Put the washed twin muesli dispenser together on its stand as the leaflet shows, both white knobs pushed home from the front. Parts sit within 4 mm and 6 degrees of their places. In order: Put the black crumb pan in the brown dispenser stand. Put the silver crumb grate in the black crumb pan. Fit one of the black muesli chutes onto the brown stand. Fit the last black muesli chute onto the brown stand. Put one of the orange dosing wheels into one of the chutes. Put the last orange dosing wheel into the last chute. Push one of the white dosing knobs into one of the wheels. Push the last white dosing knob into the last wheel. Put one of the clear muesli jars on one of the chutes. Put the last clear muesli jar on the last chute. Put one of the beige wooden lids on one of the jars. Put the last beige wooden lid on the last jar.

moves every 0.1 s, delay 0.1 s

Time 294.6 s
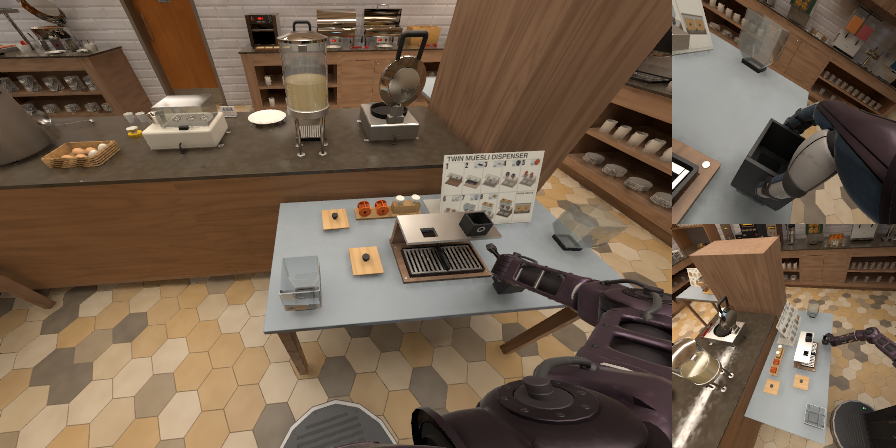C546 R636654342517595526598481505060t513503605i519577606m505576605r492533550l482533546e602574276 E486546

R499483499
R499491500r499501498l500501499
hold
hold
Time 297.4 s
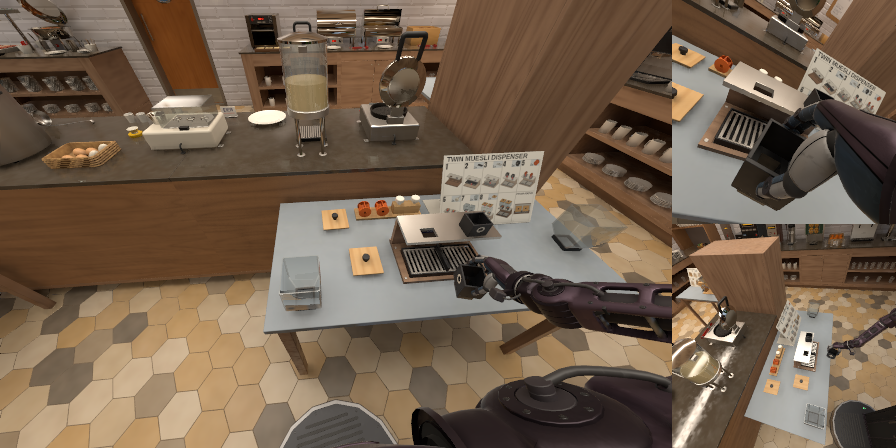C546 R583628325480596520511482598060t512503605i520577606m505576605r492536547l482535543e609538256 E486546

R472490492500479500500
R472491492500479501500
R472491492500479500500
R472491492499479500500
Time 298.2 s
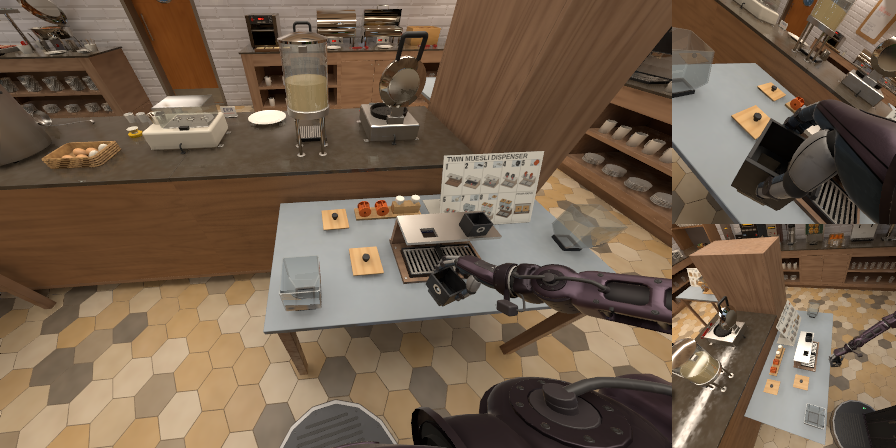C546 R563621318473596505457483589060t512503605i520577606m505576605r492536547l482535543e610540252 E486546

R472490493500479501500e502515499
R472491493499479500500e502515502
R472491493499478500500e501513507
R473491493499478500500e500511511
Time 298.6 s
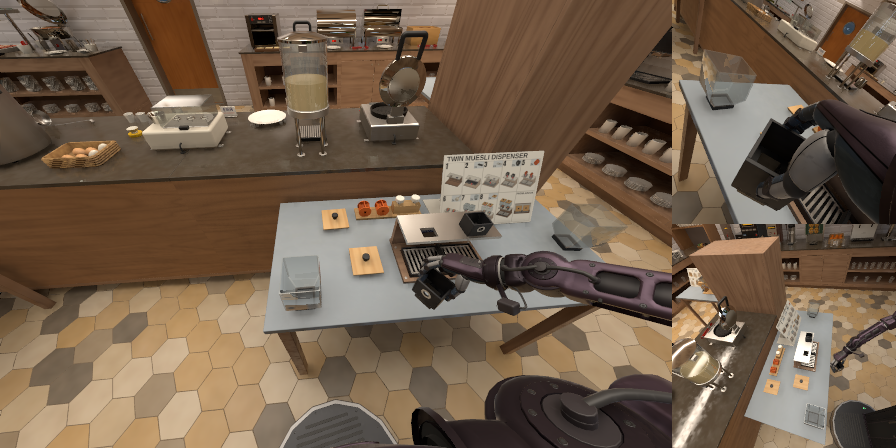C546 R553617315473596497434484573060t512503605i520577606m505576605r492536547l482535543e611544253 E486546

R473491493500479500500e499509514
R473492493500479500500
R474492493500479500500
R476492493499480500500
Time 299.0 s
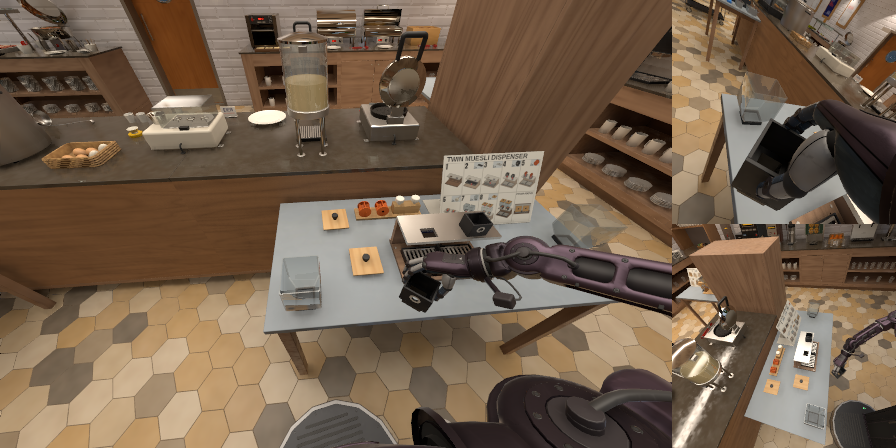C546 R543614312475596489416484551060t512503605i520577606m505576605r492536547l482535543e610548259 E486546

R479492494499482500500
R482494496500484500500
R485496496500487500500
R487496497500491500500
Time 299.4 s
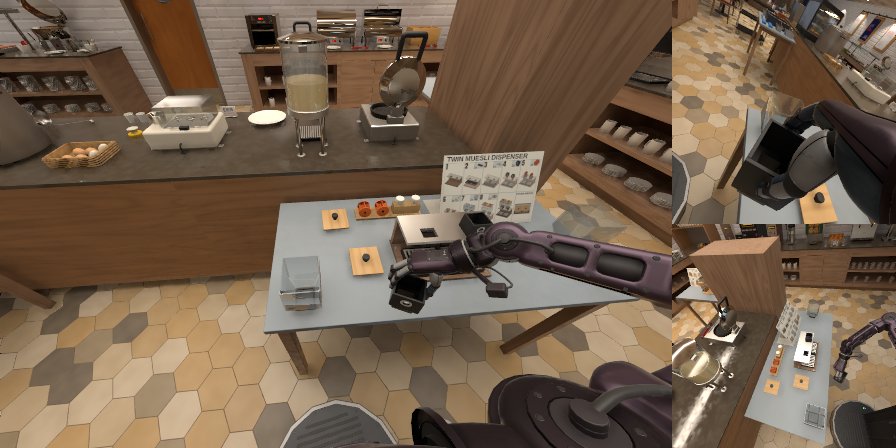C546 R536612309478596483406484531060t512503605i520577606m505576605r492536547l482535543e609552265 E486546

R487496496499495501500
R491496497
R495498498500499500500
hold
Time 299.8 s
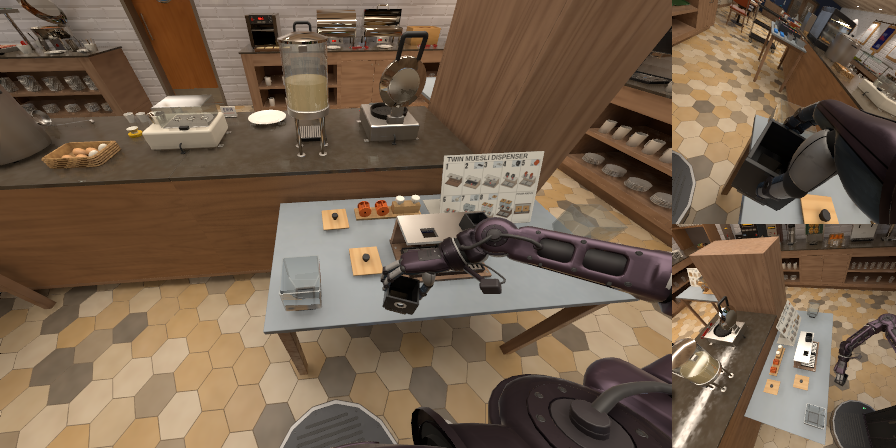C546 R533611308478596481405484527060t512503605i520577606m505576605r492536547l482535543e609554267 E486546

R499500500
Rt505548486
B500498501
B502493504
B504485508
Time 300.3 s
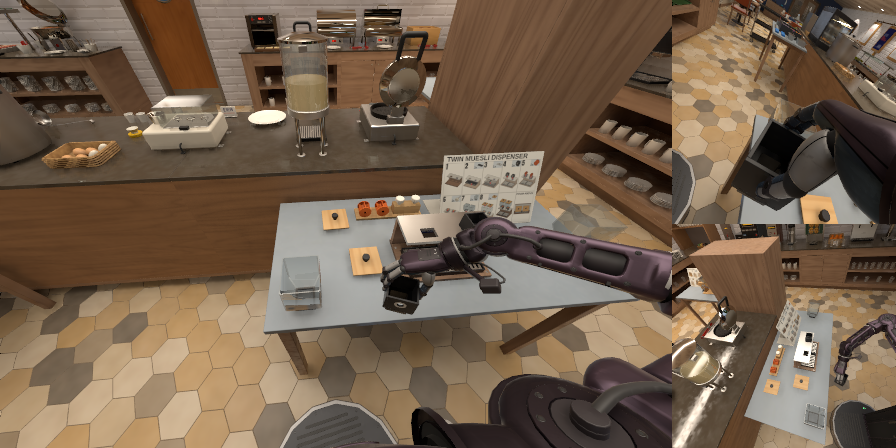C546 R533611308479596482405484527060t513503605i520577606m505576605r492536547l482535543e609554268 E486546

B506477512
B508469516
B511462520
B513455523
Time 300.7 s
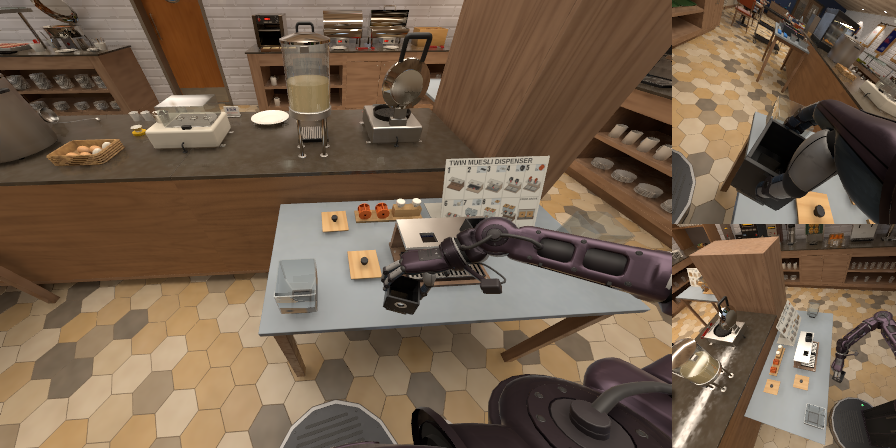C546 R534611309479596482405484527060t513503605i520577606m505576605r492536547l482535543e611554269 E486546

B514450526
B515446528
B517442531
B518439532
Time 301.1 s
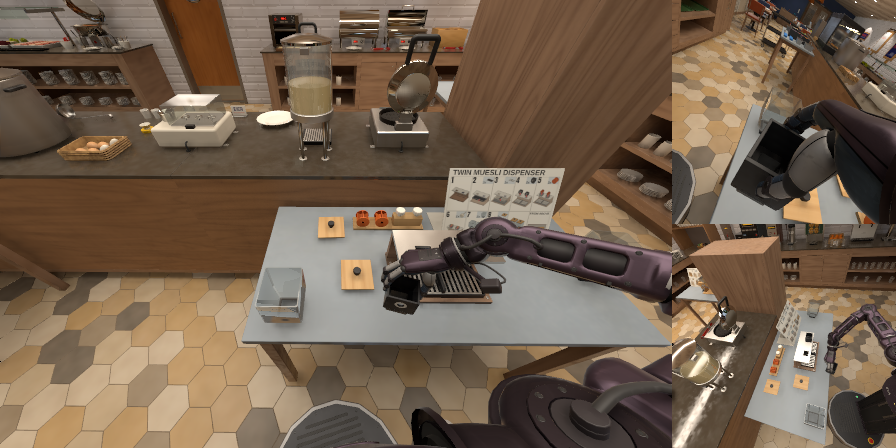C546 R533611309479596482405484527060t513503605i520577606m505576605r492536547l482535543e611554270 E486546

B518438533
B518438533
B518438533
B518440532
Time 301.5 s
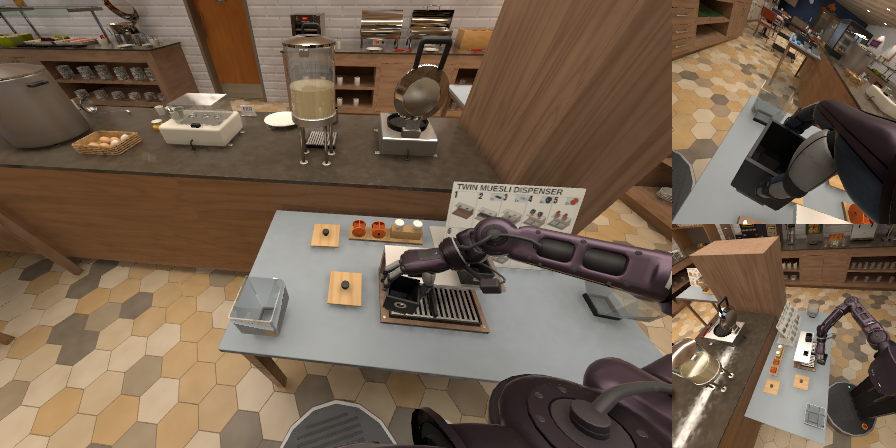C546 R533611308479596482405484527060t513503605i520577606m505576605r492536547l482535543e611554270 E486546

B517443530
B515447528
B514451525
B512457522
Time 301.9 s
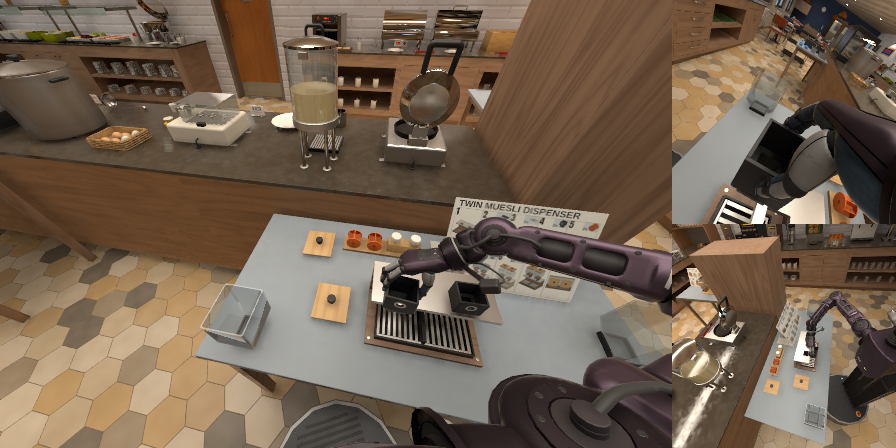C546 R533611308479596482405484527060t513503605i520577606m505576605r492536547l482535543e610554269 E486546

B510463519
B508471515
B506479511
B504487507
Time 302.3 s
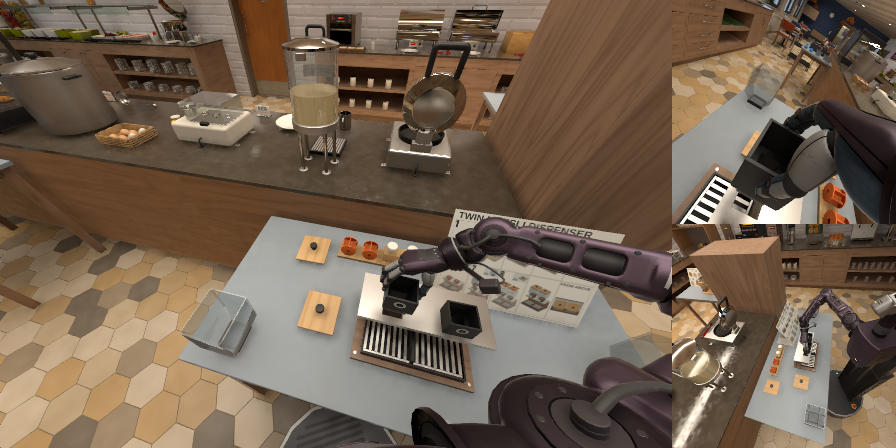C546 R533611308479596482405484527060t513503605i520577606m505576605r492536547l482535543e608554268 E486546

hold
hold
hold
hold
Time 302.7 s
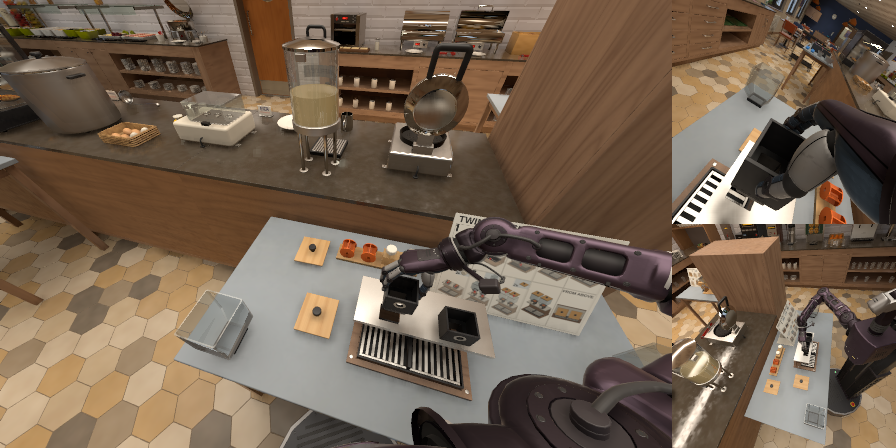C546 R533611308479596482405484527060t513503605i520577606m505576605r492536547l482535543e608554267 E486546

hold
hold
hold
hold
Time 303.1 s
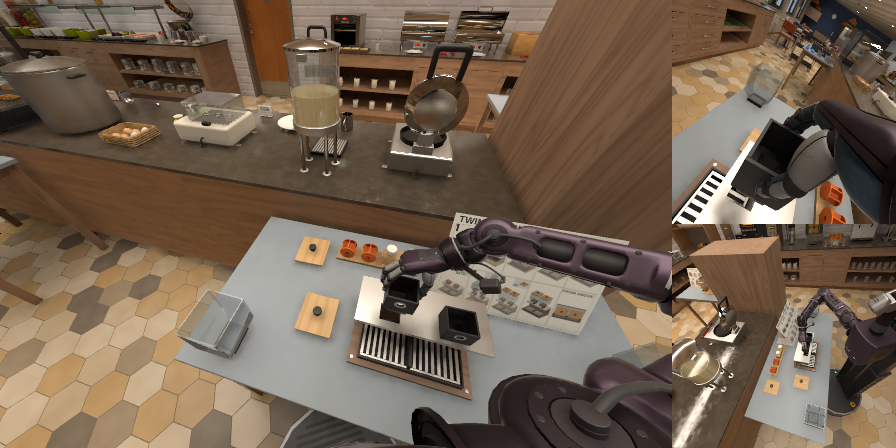C546 R533611308479596482405484527060t513503605i520577606m505576605r492536547l482535543e608554267 E486546

R497508499
R495517499
R494521499
R495516499
R497509500
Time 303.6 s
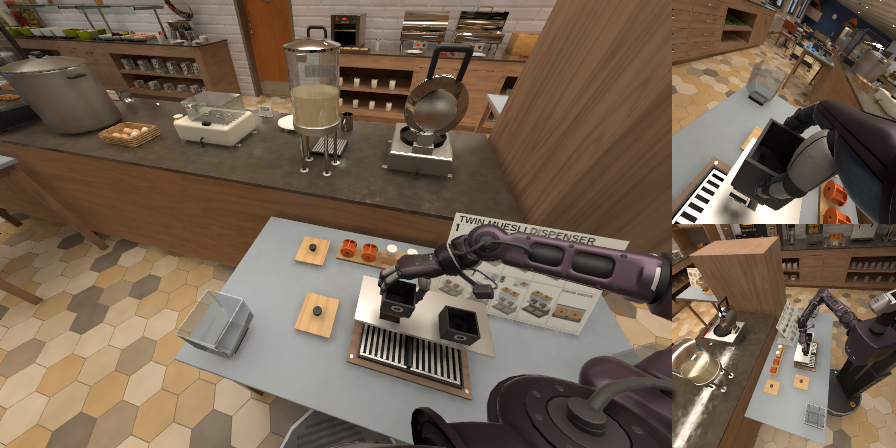C546 R532617308479596482405484527060t513503605i520577606m505576605r492536547l482535543e608556269 E486546

R498503500500499500500
hold
hold
hold
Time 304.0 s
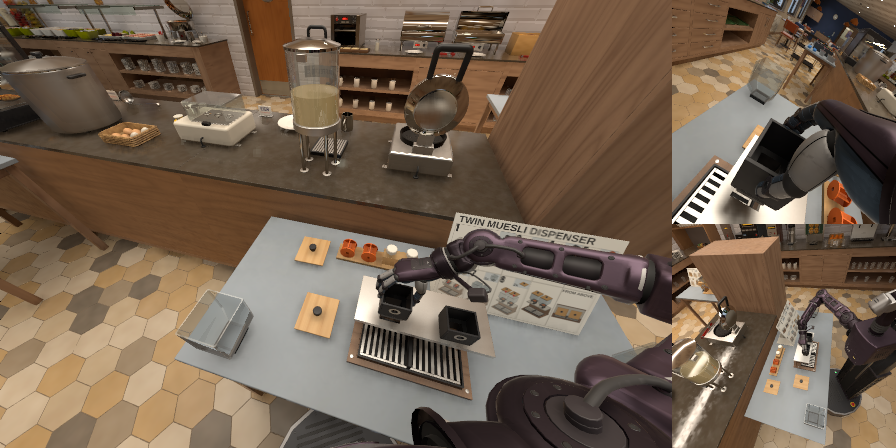C546 R531619308479596481405484526060t513503605i520577606m505576605r492536547l482535543e607557270 E486546

hold
hold
R499500500
hold
R498500500
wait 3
R500502499500501500500t503548486
